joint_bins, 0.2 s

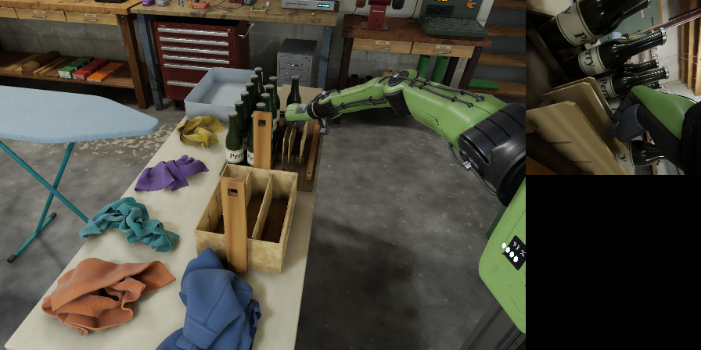R joints -39 79 41 5 68, 240 -870 111, -9 -59 -80, 93 -33 14, 0, tips 15 41 124, 17 53 125, 6 44 69, -10 40 61. Torso joints 745. Base. Camera 516 248 773, -11 -78 -61, -99 14 1

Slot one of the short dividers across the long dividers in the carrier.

128 128 128 128 128 0 128 128 128 128 128 128 128 128 127 128 128 126 128 128 128 128
